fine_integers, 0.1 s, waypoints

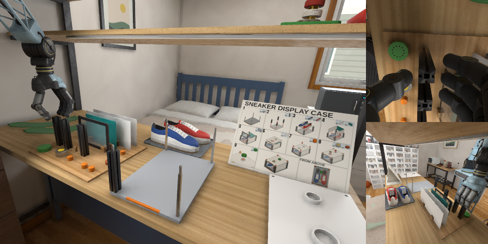R 503 469 164, 7 2 -100, 97 22 7, 42, tips 0 -34 176, 30 31 178, 0 32 178, -30 31 178. Base. Camera 259 -483 421, 73 61 -31, 65 -76 6
50266,46918,16352,19382,24171,846,4217,0,-3377,17571,3034,3140,17752,0,3171,17808,-3034,3113,17776,0,0,0

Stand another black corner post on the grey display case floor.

50174,46829,13673,19371,24153,777,4216,0,-3412,17566,3034,3150,17745,0,3135,17800,-3034,3124,17770,-1,0,-1
